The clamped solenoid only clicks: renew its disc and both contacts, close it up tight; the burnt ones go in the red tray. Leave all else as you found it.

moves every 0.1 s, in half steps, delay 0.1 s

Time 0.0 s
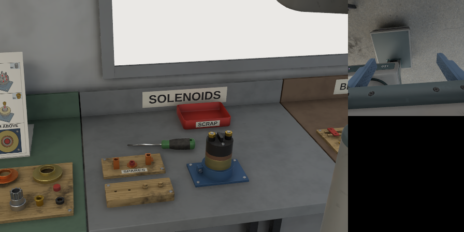C527 R613630427500600499600500507110e577538354

hold
B504500500
B515500500
B531500500
B546500499
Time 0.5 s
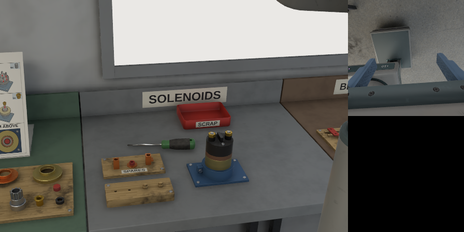C527 R613630432500600500600500507110e577538359

B557500499
B563500499
B564500499
B560500499
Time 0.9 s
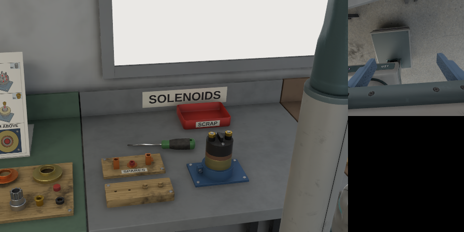C527 R611630459500600499600500506110e575538383

B551500499
B539500500
B524500500
hold
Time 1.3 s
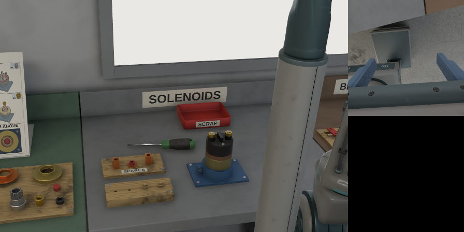C527 R610630474500600499600500506110e574538400

hold
hold
hold
hold
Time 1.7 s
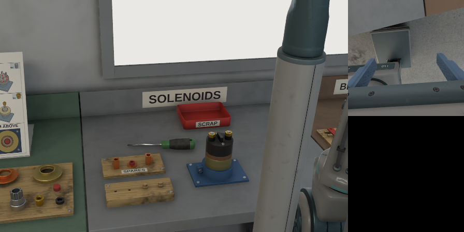C527 R610630473500600499600500506110e574538400

hold
R489500508502500500497
R474500518506498501487
R449500536512496502500
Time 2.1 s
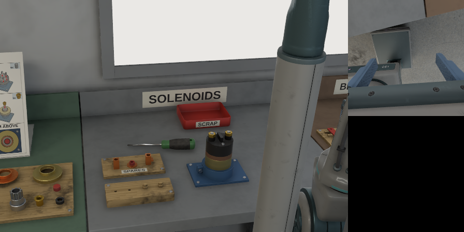C527 R607630475499600502600500507097e574538400

R428500549516496502488
R410502562519496503500
R401502567521494503488
R397500570523494503500
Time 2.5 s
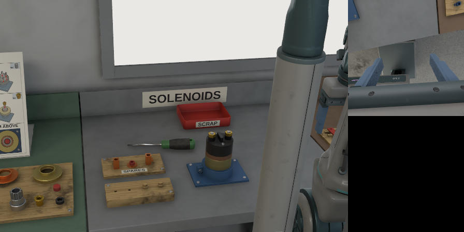C527 R589630488498599515599500511073e574538399

R397500570525494502490
R403500567523494503500
R414500559521494503497
R438498544514496502500
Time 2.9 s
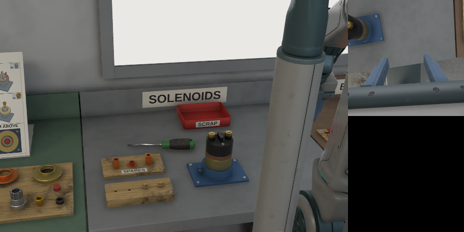C527 R572630499496596528599500514060e573538402

R460498528510498503500
R482498515
hold
R500500500
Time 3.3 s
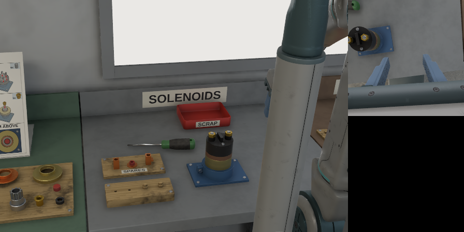C527 R567630503495595532599500515060e572538404

hold
hold
hold
R490500503497516505496
R479502507493534509488
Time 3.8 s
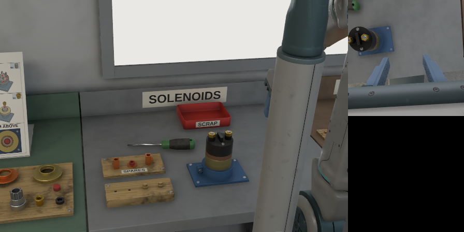C527 R567630503495595532599500515060e572538404

R464506513488560516500
R452508517483580523491
R447512522481594523500
R445516522481600521492
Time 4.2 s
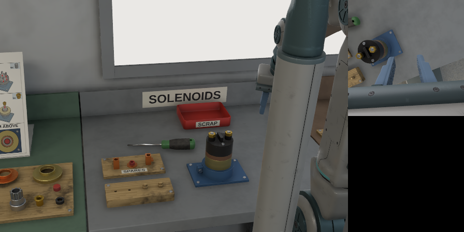C527 R558632506497597524592512462039e569538413

R444522520481600519500
R446526518482602517496
R448530518482602515500
R452534517483602511500
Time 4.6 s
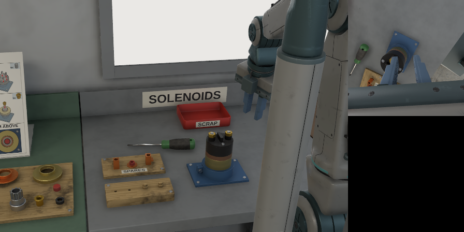C527 R549636509499599514551513415027e566539426

R456538515483600509500
R460538514484596504500
R469530511488576504500
R479520507492550501500
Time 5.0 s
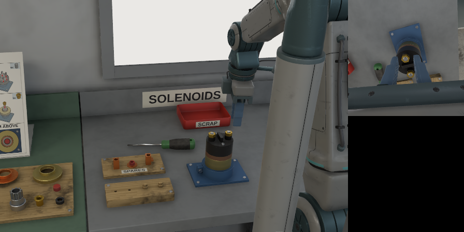C527 R540643513500600503487503401027e560543437

R490510501496528501500
R496506501498514500500
hold
hold
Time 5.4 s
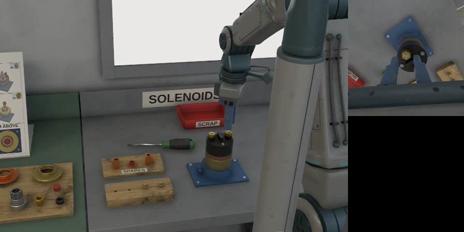C527 R538645513500600500468500405027e559544439

hold
R500512500
R500522500
R500530500
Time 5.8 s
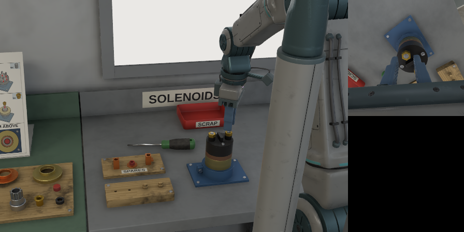C527 R538648513500600500469500405027e559544440

R500528500
R502518498
hold
R500500500
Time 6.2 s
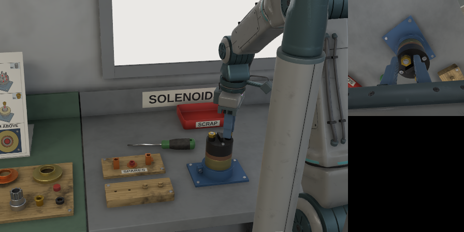C527 R538651513500600500469500405027e558545442

R500500500500500498473
hold
hold
hold
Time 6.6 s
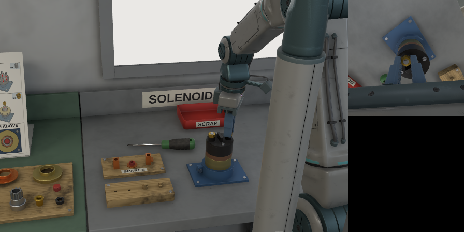C527 R538651513501600500469500405016e558545442

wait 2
R500500500500474500500
R500500500500446500500
R500500500500414500500
R500500500500394500500
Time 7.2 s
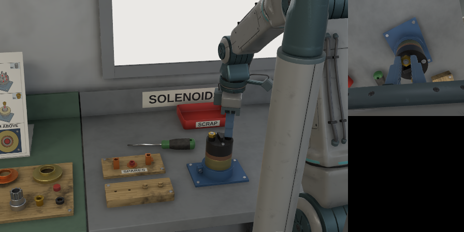C527 R538651513501600500510500401016e559545442

R500500500500382500500
R500500500500380500500
R500500500500380500500
R500500500500380500500
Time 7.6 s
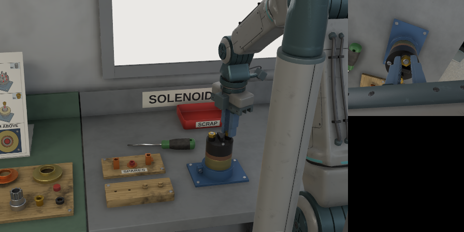C527 R538651513500600500573500432016e562545443

R500500500500380500500
R500500500500380498500
R500500500500380498500
R500500500500380498500
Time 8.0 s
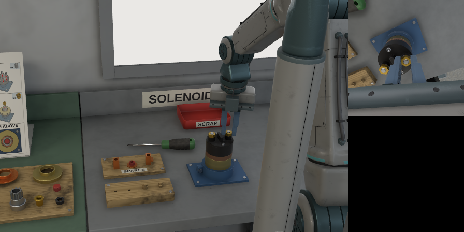C527 R538651513500600500600500508016e565545444

R500500500500380500500
R500500500500378500500
R500500500500378500500
R500500500500380500500
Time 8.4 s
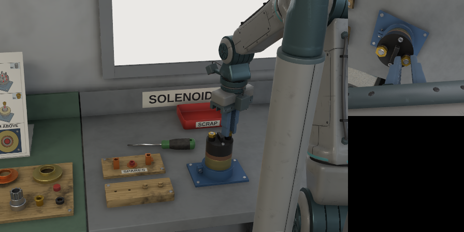C527 R538651513500600500561500580016e568545445

R500500500500380500500
R500500500500380500500
R500500500500380500500
R500500500500380500500
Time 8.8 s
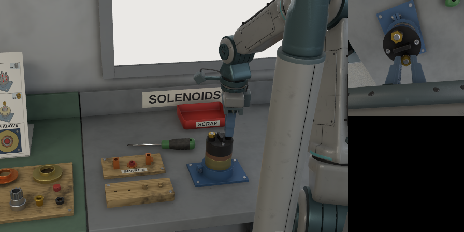C527 R538651513500600500472500596016e572546446

R500500500502380500500
R500500500502380500500
R500500500500380500500
R500500500500384500500
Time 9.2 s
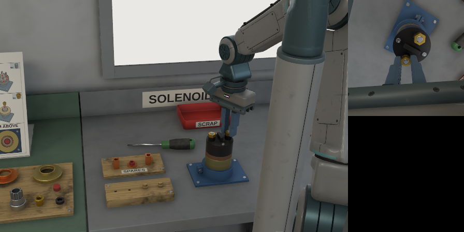C527 R538651513500600500415500553016e576547448

R500500500500400500500
R500500500500424500500
R500500500500456500500
hold
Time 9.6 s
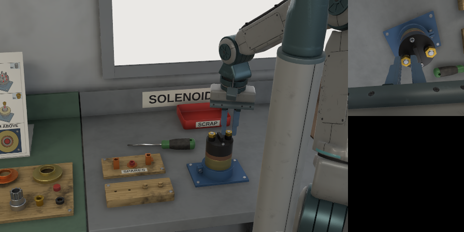C527 R538651513500600500400500502016e580548450

hold
R500500500500500500500
hold
R500500500500500500511
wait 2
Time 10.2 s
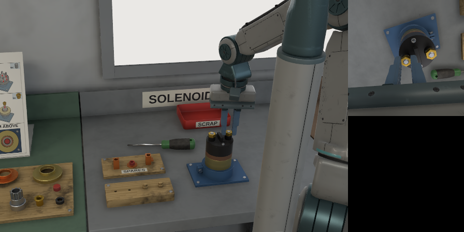C527 R538651513500600500400500500027e580548450

hold
R500500500500520500500
R500500500500556500500
R500500500500590500500
